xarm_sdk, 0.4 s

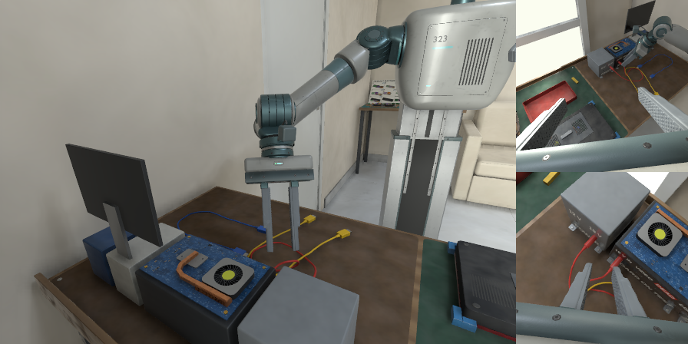R 729 -383 97, 42 16 -89, 36 -93 0, 36. L 551 30 406, 51 -58 -64, -68 -73 12, 128. Base. Camera 1118 -270 400, -87 -35 -36, -35 93 -5
right.set_servo_cartesian([729.0, -382.8, 97.1, 179.9, -27.0, 21.2])
right.set_gripper_position(240)
left.set_servo_cartesian([551.3, 29.8, 406.1, 169.2, -49.3, -34.8])
left.set_gripper_position(850)
base.move(0.0, 0.0, 0.0)

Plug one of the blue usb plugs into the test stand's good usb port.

right.set_servo_cartesian([706.8, -437.4, 93.3, 180.0, -26.9, 41.4])
left.set_servo_cartesian([551.4, 29.7, 406.0, 169.3, -49.4, -34.8])
